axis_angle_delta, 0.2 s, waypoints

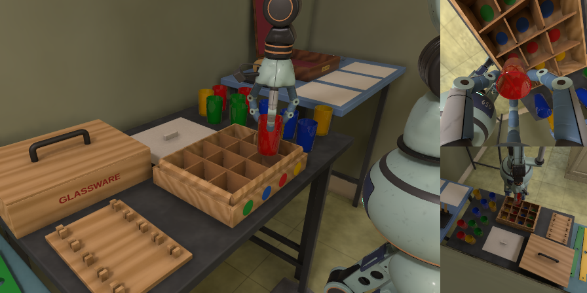R 315 52 171, 0 0 -100, 30 -95 0, 51, tips 0 -33 147, 30 17 146, -27 16 146. Base. Camera 91 768 482, 40 -79 -46, -89 -46 3

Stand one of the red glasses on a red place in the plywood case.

position: 0.1 0.0 -0.1; rotation: 0.90 -0.39 -0.17 0.1; gripper: 3.6; thumb: 0.0 1.9 -0.6; index: -2.1 -1.6 -0.9; middle: 1.9 -1.2 -0.8
base: 0.0 0.0 0.0
